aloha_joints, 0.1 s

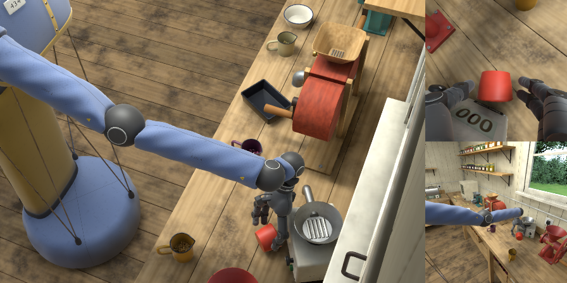R joints 60 0 -23 24 -55 -93 -68, 1010 -200 923, -9 -39 -91, -70 68 -22, 89, tips 0 -56 177, 15 55 178, -15 55 178. Torso joints 936. Camera 1280 -1048 2586, -27 53 -80, 92 40 -5
[1.053, 0.007, -0.396, 0.416, -0.959, -1.620, -1.192, 0.58, 0.000, -0.056, 0.177, 0.015, 0.055, 0.178, -0.015, 0.055, 0.178, 0.936]

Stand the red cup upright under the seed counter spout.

[1.064, 0.005, -0.449, 0.376, -0.891, -1.554, -1.243, 0.60, 0.000, -0.058, 0.177, 0.015, 0.057, 0.178, -0.015, 0.057, 0.178, 0.936]
